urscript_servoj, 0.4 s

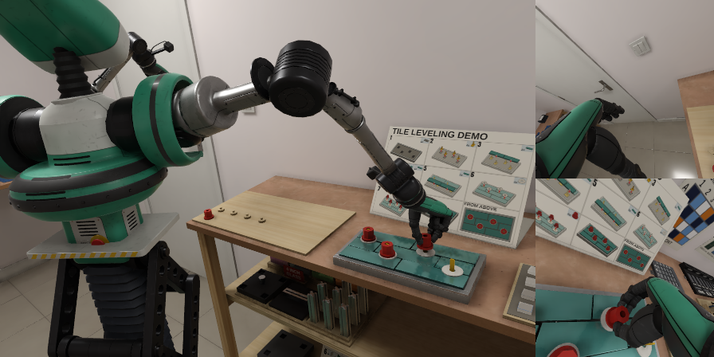R joints 56 119 -108 93 49 -12 79, 145 -733 927, 2 1 -100, 52 -85 1, 19, tips 16 29 124, 24 65 126, 6 61 125, -10 43 56, -22 42 51. L joints 85 19 -49 87 47 -107 47, 548 60 1295, 0 0 -100, -100 0 0, 96, tips 15 12 123, 21 -106 124, 4 -106 125, -13 -107 122, -28 -104 102. Torso joints 374. Base. Camera -705 -555 1412, 92 21 -33, 18 -97 -13
servoj([0.9750, 2.0798, -1.8864, 1.6231, 0.8513, -0.2129, 1.3706]) # right
rq_move(204) # right
set_thumb([0.016, 0.029, 0.124]) # right
set_index([0.024, 0.065, 0.126]) # right
set_middle([0.006, 0.061, 0.125]) # right
set_ring([-0.010, 0.043, 0.056]) # right
set_little([-0.022, 0.042, 0.051]) # right
servoj([1.4877, 0.3261, -0.8507, 1.5232, 0.8116, -1.8619, 0.8139]) # left
rq_move(0) # left
set_thumb([0.015, 0.012, 0.123]) # left
set_index([0.021, -0.106, 0.124]) # left
set_middle([0.004, -0.106, 0.125]) # left
set_ring([-0.013, -0.107, 0.122]) # left
set_little([-0.028, -0.104, 0.102]) # left
set_torso([0.374])
set_base([0.000, 0.000, 0.0000])

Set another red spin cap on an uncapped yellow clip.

servoj([0.9995, 2.0710, -1.9094, 1.6121, 0.8318, -0.2136, 1.3824]) # right
rq_move(244) # right
set_thumb([0.018, 0.043, 0.120]) # right
set_index([0.023, 0.055, 0.123]) # right
set_middle([0.006, 0.057, 0.124]) # right
set_ring([-0.011, 0.043, 0.056]) # right
set_base([0.000, 0.000, 0.0003])
